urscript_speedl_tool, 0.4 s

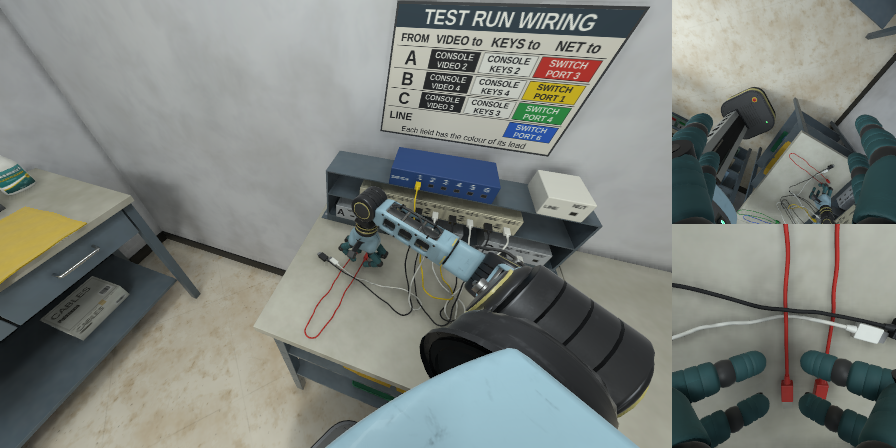R 78 603 444, -1 100 -3, -87 0 50, 22, tips 19 -19 108, 19 19 108, -19 19 108, -19 -19 108. L -494 73 99, 0 100 0, -22 0 97, 112, tips 19 66 131, 19 -66 131, -19 -66 131, -19 66 131. Base. Head -38 45. Camera 647, 0 71 71, 100 0 0

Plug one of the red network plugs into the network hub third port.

speedl(in_tool([-0.057, 0.008, 0.052, -0.01, 0.03, -0.02]), a=5) # right
rq_move(219) # right
set_thumb([0.000, 0.003, 0.001]) # right
set_index([0.000, -0.004, 0.001]) # right
set_middle([0.000, -0.004, 0.001]) # right
set_ring([0.000, 0.004, 0.001]) # right
speedl(in_tool([0.000, 0.000, 0.000, 0.00, 0.00, 0.00]), a=5) # left
rq_move(0) # left
set_thumb([0.000, 0.000, 0.000]) # left
set_index([0.000, 0.000, 0.000]) # left
set_middle([0.000, 0.000, 0.000]) # left
set_ring([0.000, 0.000, 0.000]) # left
set_base([0.000, 0.000, 0.000])
set_head([0.00, 0.00])
